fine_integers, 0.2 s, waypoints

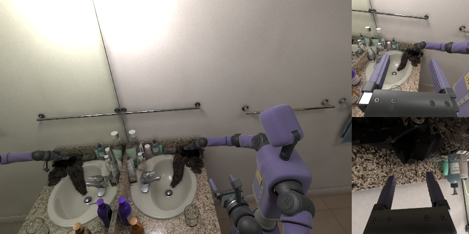R 415 -472 933, 55 -50 -67, 67 74 0, 52. L 293 114 1325, 29 -95 -7, -95 -29 -8, 68. Camera 409 560 1923, 7 -82 -57, -100 -5 -5
41472,-47209,93314,8435,21838,-3705,5200,29276,11400,132501,14576,-11639,14354,6800

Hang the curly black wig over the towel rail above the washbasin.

42022,-48202,91474,9027,21581,-3917,5200,29251,11342,132475,14558,-11649,14358,6800
